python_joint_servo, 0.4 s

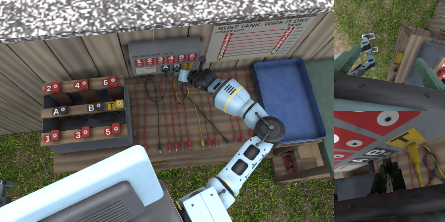R joints 117 76 -105 95 -92 36 -130, 593 -455 947, 64 21 -74, -31 -81 -50, 12. L joints 144 71 -95 127 -67 102 -53, 356 317 1101, 0 -1 -100, 93 -36 0, 110. Torso joints 431. Base. Camera 123 -150 2075, 28 -15 -95, -45 -89 1
right.servo_j([2.048, 1.327, -1.833, 1.662, -1.603, 0.622, -2.272])
right.gripper.move(0.012)
left.servo_j([2.517, 1.240, -1.659, 2.221, -1.178, 1.784, -0.925])
left.gripper.move(0.110)
torso.move(0.431)
base.move(0.000, 0.000, 0.000)

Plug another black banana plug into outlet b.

right.servo_j([2.039, 1.298, -1.824, 1.611, -1.570, 0.619, -2.307])
right.gripper.move(0.000)
left.servo_j([2.515, 1.238, -1.660, 2.218, -1.179, 1.783, -0.926])
